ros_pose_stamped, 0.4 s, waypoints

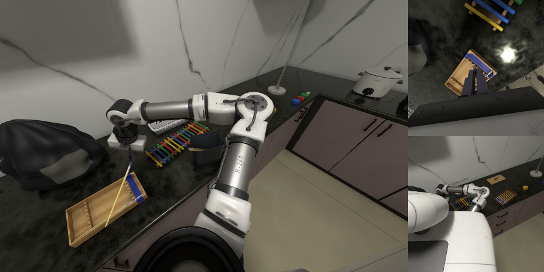R 647 182 1040, 7 23 -97, -19 -95 -24, 6. Base. Head -14 43. Camera 250 -20 1478, 71 -17 -68, -24 -97 0
pose: {position: {x: 0.6473, y: 0.1815, z: 1.0400}, orientation: {x: -0.988, y: 0.097, z: -0.025, w: 0.120}}
gripper: {position: 0.0061}
base: {forward: 0.0000, left: 0.0000, turn_left: 0.000}
head: {pan: -0.239, tilt: 0.749}

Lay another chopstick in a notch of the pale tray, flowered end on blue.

pose: {position: {x: 0.6527, y: 0.2276, z: 0.9616}, orientation: {x: -0.886, y: 0.435, z: -0.075, w: 0.144}}
gripper: {position: 0.0003}
base: {forward: 0.0001, left: -0.0002, turn_left: 0.000}
